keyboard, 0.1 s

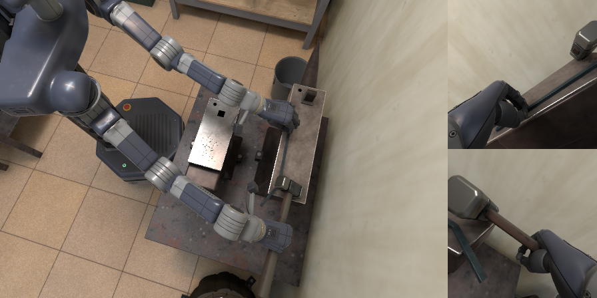R 169 834 19, 20 98 -1, 95 -19 -26, 0, tips 9 51 122, 22 49 120, 6 45 72, -9 36 63, -22 38 64. L 215 801 344, 47 87 -13, -84 49 22, 0, tips 15 -44 122, 21 -53 125, 4 -57 125, -12 -52 121, -28 -52 110. Camera 1646, 0 95 32, 100 0 0

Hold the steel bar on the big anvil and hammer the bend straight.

R> a1 f1 w1 j1
